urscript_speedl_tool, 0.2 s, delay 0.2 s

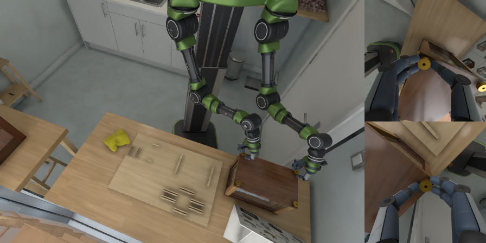R 409 969 435, 0 100 0, -43 0 90, 21, tips 0 -20 145, 12 18 147, -12 18 147. L 683 967 336, 0 100 0, 1 0 -100, 22, tips 0 19 146, 12 -20 146, -12 -19 146. Base. Camera 2038, 5 83 55, 100 -6 0

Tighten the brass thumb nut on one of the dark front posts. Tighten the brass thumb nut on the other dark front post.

speedl(in_tool([0.001, -0.001, 0.000, -0.02, 0.01, 1.71]), a=5) # right
rq_move(253) # right
set_thumb([0.000, 0.062, -0.026]) # right
set_index([0.000, -0.053, -0.019]) # right
set_middle([0.000, -0.048, -0.016]) # right
speedl(in_tool([0.000, 0.000, 0.000, 0.01, 0.00, 1.71]), a=5) # left
rq_move(250) # left
set_thumb([0.000, -0.057, -0.029]) # left
set_index([0.000, 0.041, -0.016]) # left
set_middle([0.000, 0.044, -0.017]) # left
set_base([0.000, 0.000, 0.00])
